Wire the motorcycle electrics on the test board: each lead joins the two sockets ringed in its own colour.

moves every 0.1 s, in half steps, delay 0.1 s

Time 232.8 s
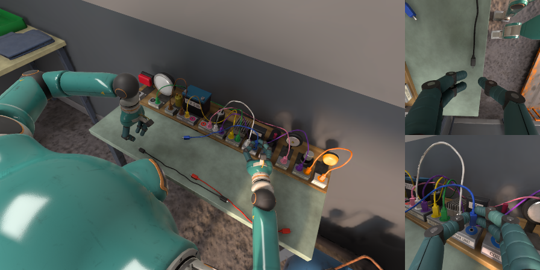C550 R559663377507507600599487494007t500488645i512512646m488513647e545659245 L444656378491599506448500414019t500519646i512482647m488482647e377609385

R500514500
Rt500510495i500493497m500489496
R501512499t500512495i500492497m500488496 L501500501
Rt500513494i500490496m500487495
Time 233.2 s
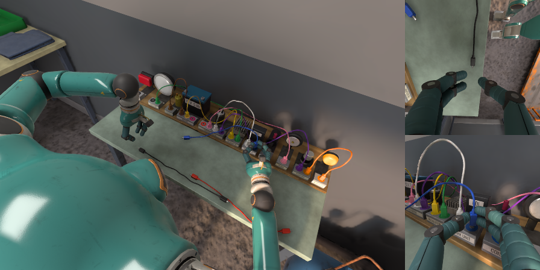C550 R559665377507506600599487494007t500489645i512512646m488513647e545659245 L444656378491599506448500414019t500519646i512482647m488482647e377609385

hold
R500512500t500516492i500488495m500485493
R500524500494500500500t500520489i500485493m500481491
R500534500t500521489i500484493m500480491
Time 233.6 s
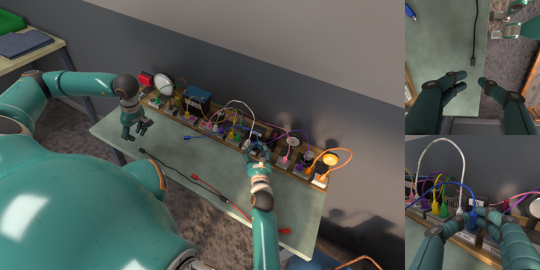C550 R559665377507506600599487494006t500489644i512512646m488513647e545659245 L444656378491599505448500414019t500519646i512482647m488482647e377609385

R501536499493500502500
R501530499492500500500t500521489i500484493
R501528501486500500500
R501528501484500502500
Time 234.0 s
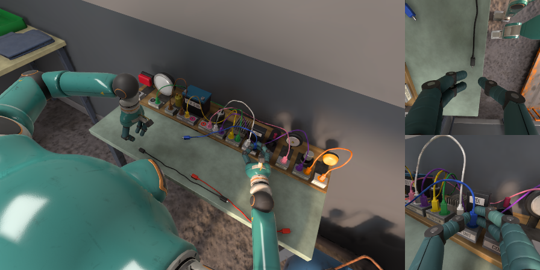C550 R559666377507507600599486494006t500490644i512511646m488513647e545659245 L444656377491599506448500414019t500519646i512482647m488482647e377609385

R503530500497500503500
R503532497510500501500
R503530497503500500500
R503528500487500502500
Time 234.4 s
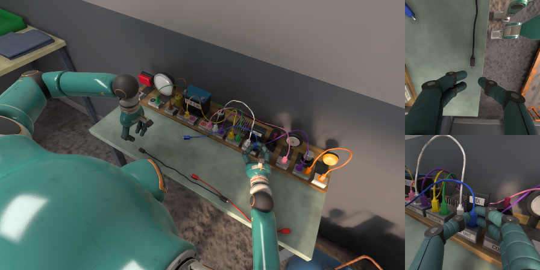C550 R559667377507503600599487494006t500490644i512511646m488513647e547658245 L444656377491599505449500414019t500519646i512482647m488482647e377609385

hold
hold
hold
R501518499t500518491i500486494m500482492 Le500492503
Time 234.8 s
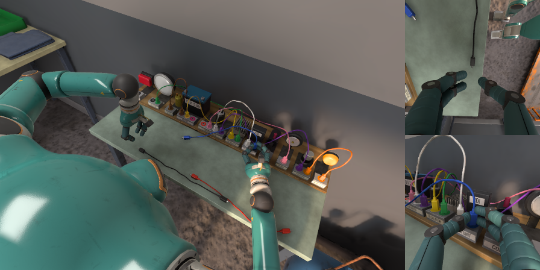C550 R559666377507506600599487494006t500490644i512511646m488513647e546659245 L444656377491599506449500414019t500519646i512482647m488482647e377609385

R500508500t500517491i500487494 L503502503
R500504500t500512494i500491496m500487494 Le499484504
R500502500t500502499i500498499m500496498 L501502501
R500500497t500495501i500504501m500502499 L500504500e497482503
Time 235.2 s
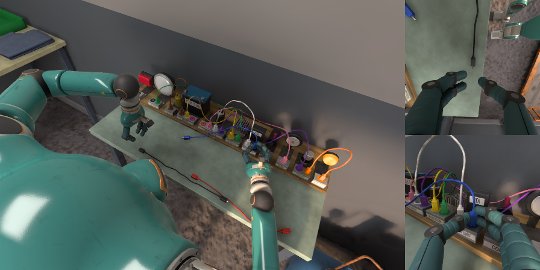C550 R559666377507508599599487494006t500489644i512511645m488513647e545660245 L445656378491599505448500414019t500519646i512482647m488482647e377608386

R498500487t500494501i500504501m500503499 L500508500e497484503
R497494469t500494501i500504501 L500506500e499490501
R491488452499498501500t500497501m500501500 L499508499
R484482445497496506500i500501500 L500508500
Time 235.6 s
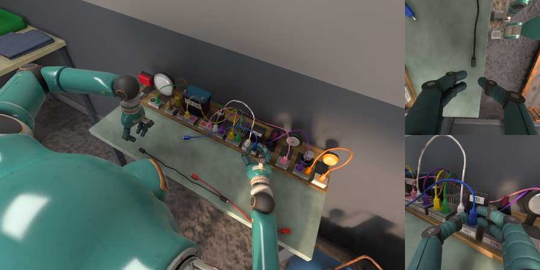C550 R559665372507509599599487495016t500483645i512516646m488516646e544659239 L445657378491599506448500414019t500519646i512482647m488482647e377605387

R472482445496496513500t500498500i500502500m500502500 L500508500
R460480452492494520500 L500508500
R446478461486492528500 L499508499
R437478470482492533500 L500508500
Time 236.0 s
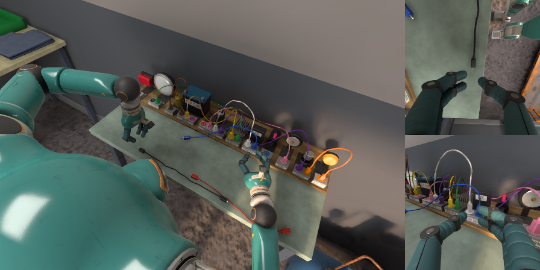C550 R553661362503514599600496498019t500481645i512517646m488517646e541659230 L445658378491599506449500414019t500519646i512482647m488482647e377605386

R435480475479494533500 L500508500
R440484490479498530500 L500508500
R448490502476500530500 L500508500
R454494513475502529500 L500508500
